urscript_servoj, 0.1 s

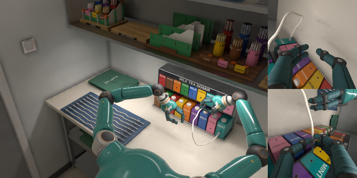R joints 110 56 -49 73 115 -75 -43, 634 -53 205, 12 73 -67, 2 67 74, 8, tips 0 -13 144, 12 11 146, -12 13 146. L joints 107 66 -56 106 104 -68 -1, 534 49 128, 16 -56 -81, -36 73 -57, 20, tips 0 19 146, 12 -18 147, -12 -18 146. Torso joints 370. Base. Camera -501 -327 1060, 69 46 -55, 55 -83 0
servoj([1.9182, 0.9840, -0.8560, 1.2696, 2.0071, -1.3075, -0.7504]) # right
rq_move(240) # right
set_thumb([0.000, -0.013, 0.144]) # right
set_index([0.012, 0.011, 0.146]) # right
set_middle([-0.012, 0.013, 0.146]) # right
servoj([1.8652, 1.1603, -0.9798, 1.8439, 1.8066, -1.1922, -0.0184]) # left
rq_move(214) # left
set_thumb([0.000, 0.019, 0.146]) # left
set_index([0.012, -0.018, 0.147]) # left
set_middle([-0.012, -0.018, 0.146]) # left
set_torso([0.370])
set_base([0.000, 0.000, 0.0000])

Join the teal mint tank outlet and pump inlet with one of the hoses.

servoj([1.9202, 0.9723, -0.8548, 1.2370, 2.0021, -1.3106, -0.7702]) # right
rq_move(255) # right
set_thumb([0.000, 0.001, 0.138]) # right
set_index([0.012, 0.000, 0.141]) # right
set_middle([-0.012, 0.000, 0.141]) # right
servoj([1.8672, 1.1821, -0.9758, 1.8618, 1.8081, -1.2027, 0.0066]) # left
rq_move(215) # left
set_index([0.012, -0.019, 0.147]) # left
set_base([0.000, 0.000, 0.0002])
